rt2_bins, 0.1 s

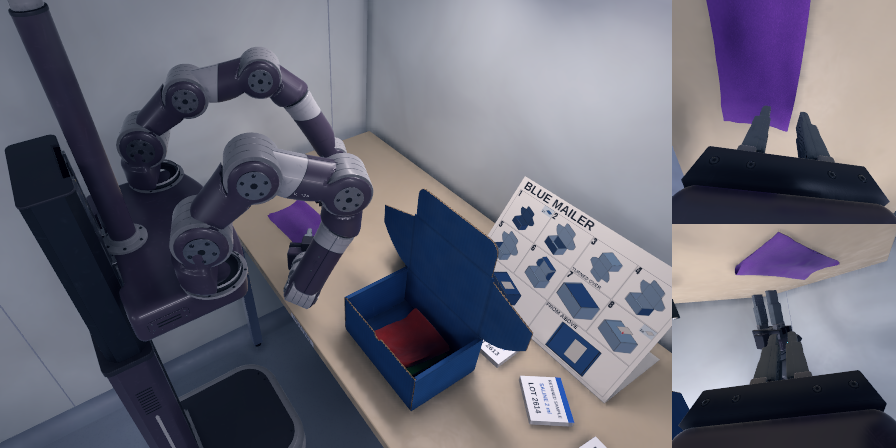R 343 -74 139, 58 79 -21, -81 59 0, 13. L 459 19 64, -1 0 -100, 100 -2 -1, 38. Base. Camera -64 -870 951, 38 65 -66, 85 -53 -3

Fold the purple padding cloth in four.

0 128 128 128 128 128 128 220 129 128 122 128 128 128 153 128 128 128
